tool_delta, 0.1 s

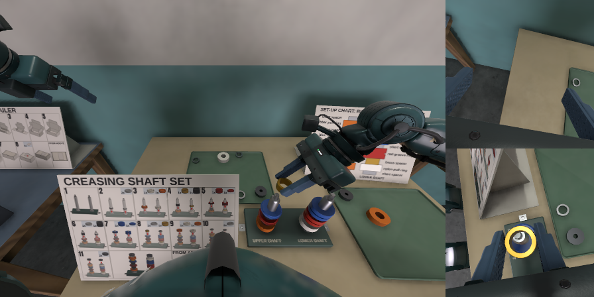R 146 299 214, -58 81 0, 1 0 100, 35. L -409 163 388, 0 79 61, 100 0 0, 110. Base. Head 0 41. Camera 1360, 0 66 75, 100 0 0

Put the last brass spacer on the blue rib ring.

R505497513500501499489 L500500500 B500500500
